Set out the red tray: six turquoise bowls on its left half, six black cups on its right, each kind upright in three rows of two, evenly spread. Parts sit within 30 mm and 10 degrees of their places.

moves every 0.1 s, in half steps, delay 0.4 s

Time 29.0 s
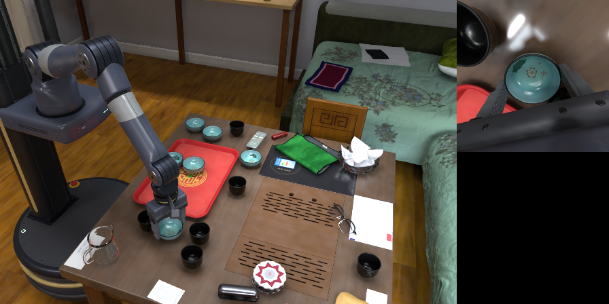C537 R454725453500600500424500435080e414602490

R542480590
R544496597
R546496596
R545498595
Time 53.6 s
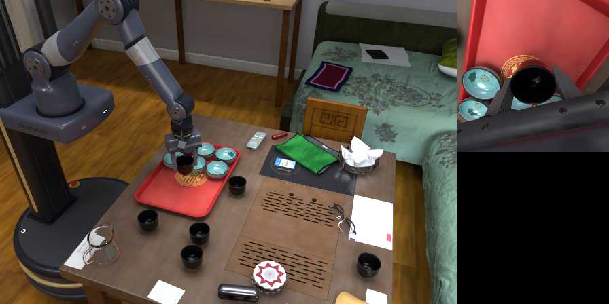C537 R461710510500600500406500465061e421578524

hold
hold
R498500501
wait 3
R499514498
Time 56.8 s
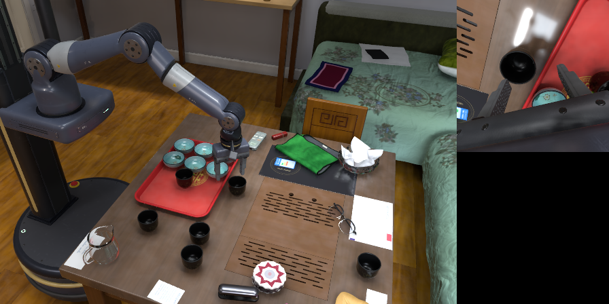C537 R502711501499600500406499465076e434605522

hold
R497522499
R497546499
R497552499
R500542500500500500479
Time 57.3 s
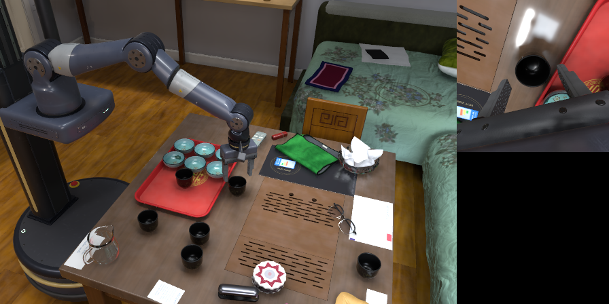C537 R506711500500600500406500465076e436612522

R500526500
hold
R497498499
hold
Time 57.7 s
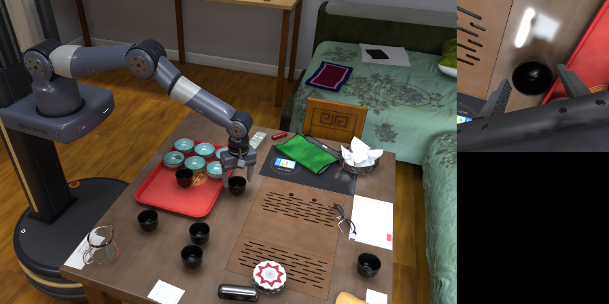C537 R506719500500600500406500465076e437618522

hold
R498498501499500498493
hold
hold
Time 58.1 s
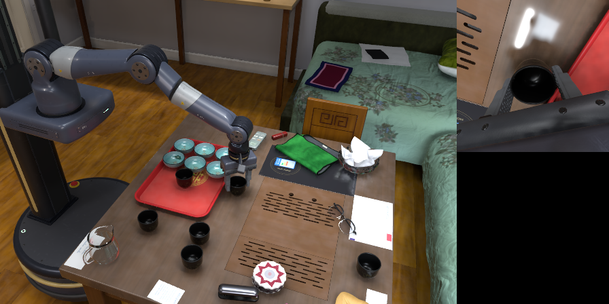C537 R506723500499600500406499465061e437621522

R499500498
hold
hold
R499472498500500500500
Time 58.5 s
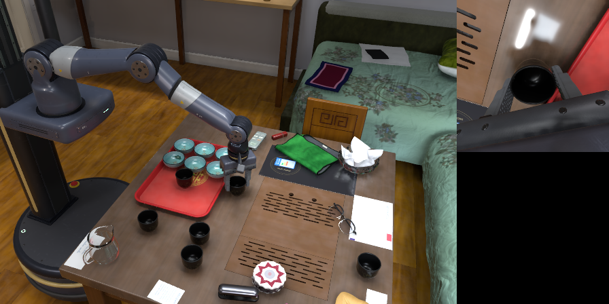C537 R506723500500600500406500465061e437620522

R496442500
R478424502
R453426504
R429448504
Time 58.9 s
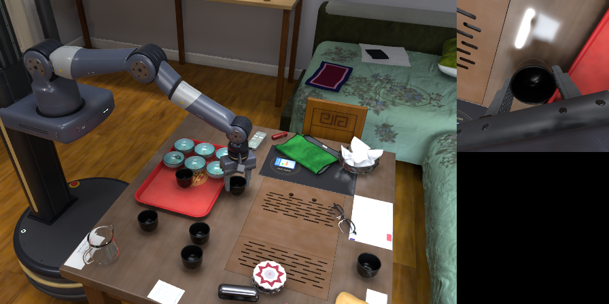C537 R506723500500600500406500465061e437620522

R413474507
R408498508
R415508508
R442520505
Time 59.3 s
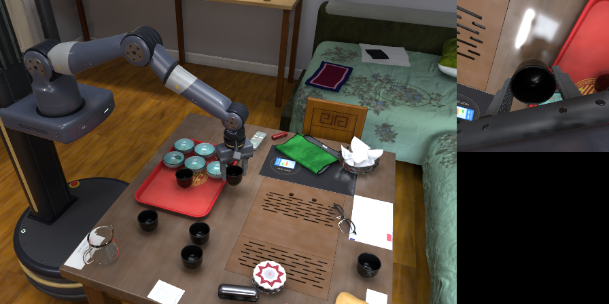C537 R502709500500600500406500465061e434604522

R471522502
R488516500
hold
hold
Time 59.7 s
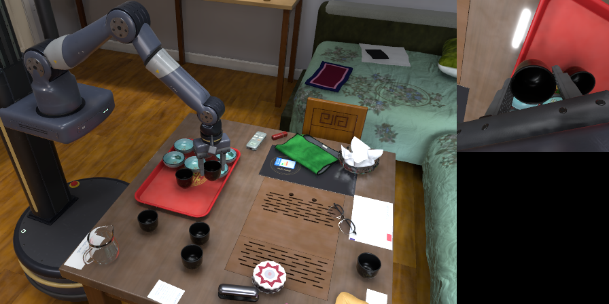C537 R483708502500600500406500465061e427589522

hold
R498520501
R498540501
R499546498
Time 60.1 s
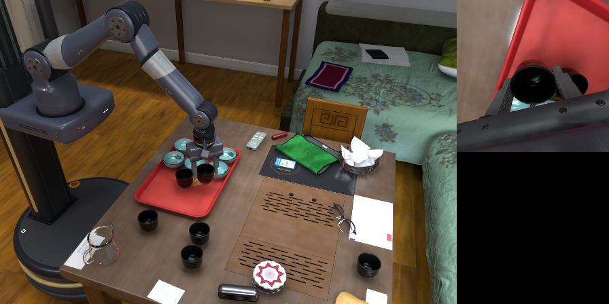C537 R479711502500600500406500465061e427589521

R499540498
R497528499
R498514501502500499515
R498504501
hold
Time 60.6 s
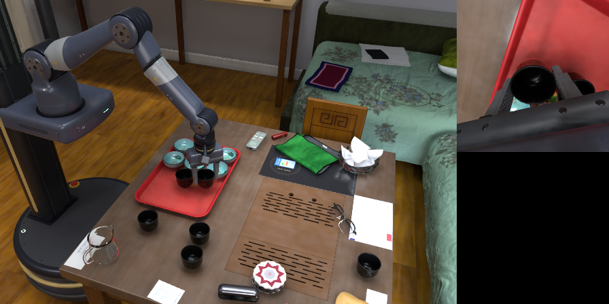C537 R480718502500600500406500465061e429594520

hold
hold
hold
R498466497
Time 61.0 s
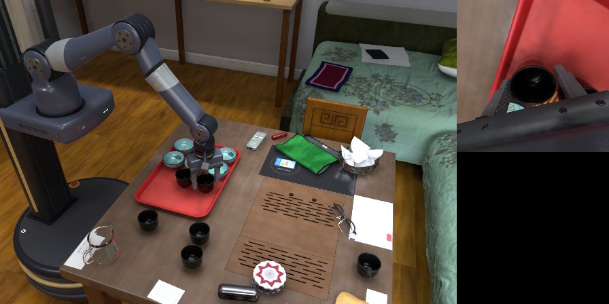C537 R479722502500600500406500465073e431597520

R499436487497502499500
R495442451494508499500
R491468414494512499500
R489486391493514497500
R490494389493514497500
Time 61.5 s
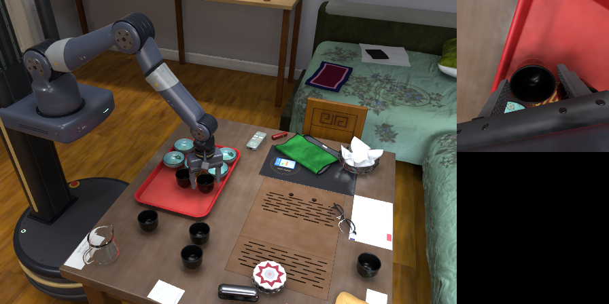C537 R479720502500600501406500465076e430595520

R489498391493514500500
R490498389492514498500
R490500389492514498500
R490498389492514498500
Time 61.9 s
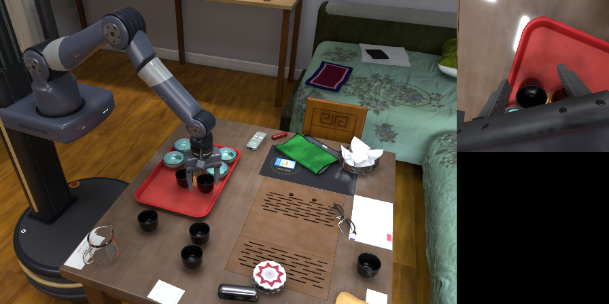C537 R478711486501600496404500472076e425592513

R490498389492514498500
R489498391493514500500
R489500391493514500500
R489500396493514500500
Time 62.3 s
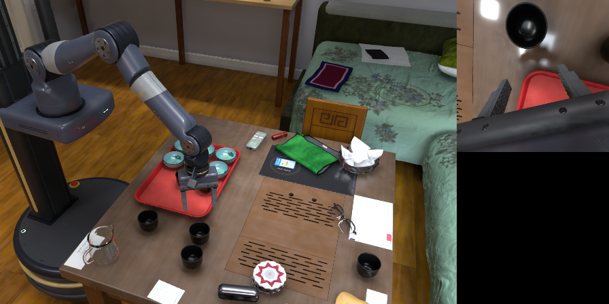C537 R476711462502600491402500483076e422598502

R492498420493510500500
R494498445494506499500
R497498473
hold
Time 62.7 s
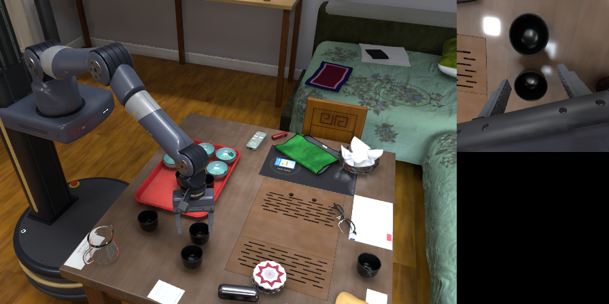C537 R475711437501599486400500493076e419610492

hold
R498498501
R498502501
R498522501
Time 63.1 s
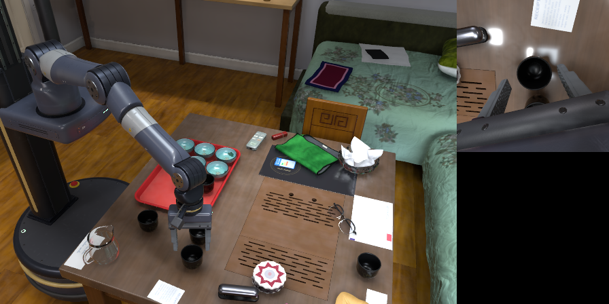C537 R474711424500599483400500498076e417620487

R498544501
R497550499
R497544499500502500479
R498526501
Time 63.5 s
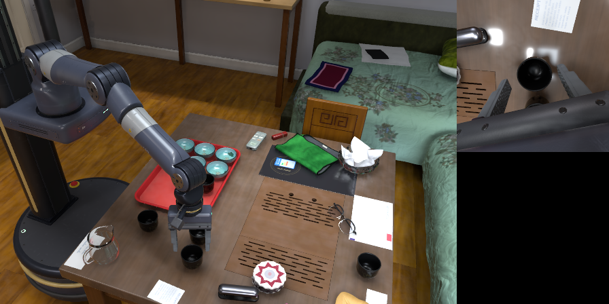C537 R474712424500599483400500498076e417620487

R499510503
hold
hold
hold
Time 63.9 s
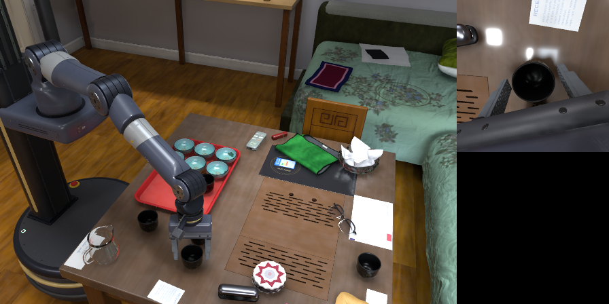C537 R473721424500599483400500499074e417628487

R498498501500500500493
R498498501500500500504
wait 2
R498466501
R497434507
R493418530499504498500
R483428560500506500500
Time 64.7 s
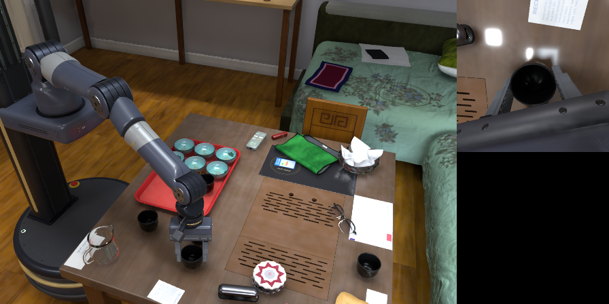C537 R473723424500599483400500499060e417630487

R475452584500506500500
R471480601501508502500
R470494606501508502500
R470498606500506500500
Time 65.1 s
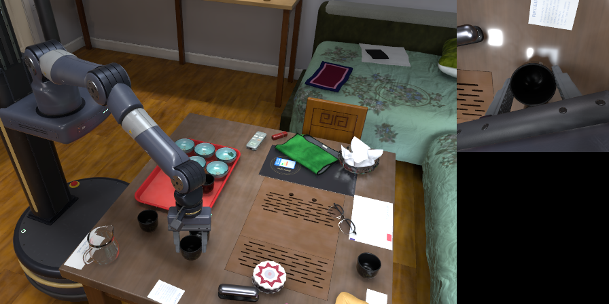C537 R473712427500598483400500500060e417616488

R468498604500506500500
R470498606501508502500
R470498606503508501500
R470500603502506499500
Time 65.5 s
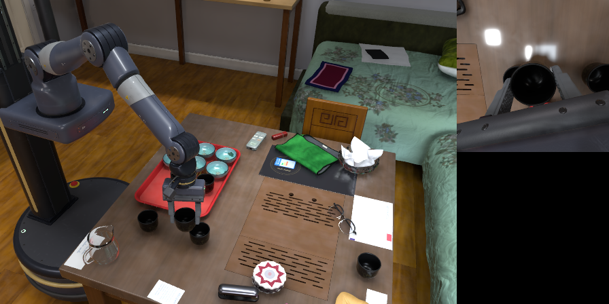C537 R467706447499598482400500506060e416594497

R471502601500506500500
R472508595501506502500
R480518569501506502500
R487526536
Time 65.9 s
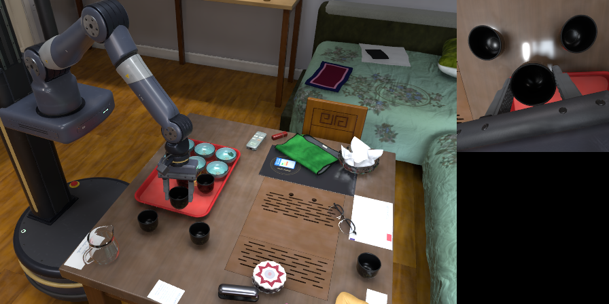C537 R460706470498598482401500511060e417582508

R494518513502502499500
R498506504
hold
hold
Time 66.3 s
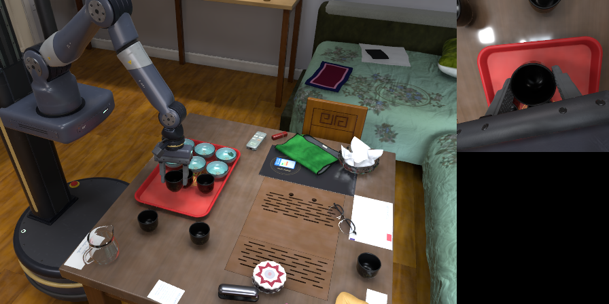C537 R455708489497598482401500515060e418578517

R499520498
R499540498
R500546500
R498540501
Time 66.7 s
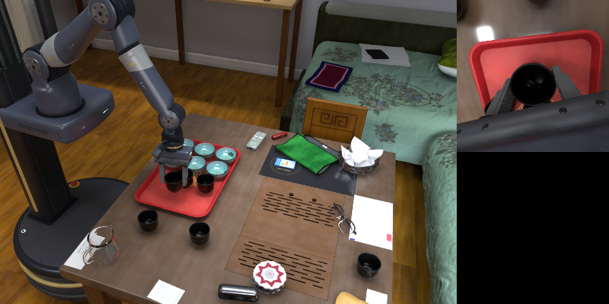C537 R454711491497599483401500516060e419579517

R498528501
R500514500500500500516
hold
R497500499
